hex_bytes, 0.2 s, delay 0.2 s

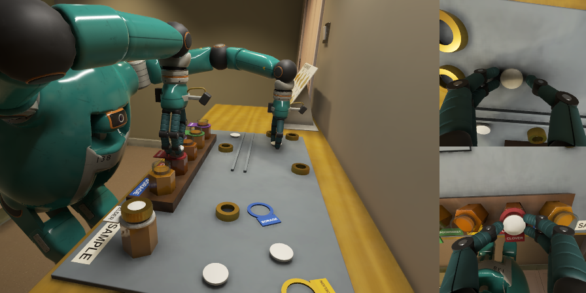R -99 226 598, -1 100 -1, -17 -1 -99, 32, tips 0 -24 145, 12 25 147, -12 26 147. L 205 305 858, -1 100 1, -14 1 -99, 43, tips 0 30 145, 12 -30 146, -12 -30 146. Base. Camera 330, 1 36 93, 100 -2 0

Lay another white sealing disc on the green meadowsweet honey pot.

7F98027F4800800800C2A8007DF80A80081A807800823809800800800800800800BA38007E37FF80081A800800820800800800800
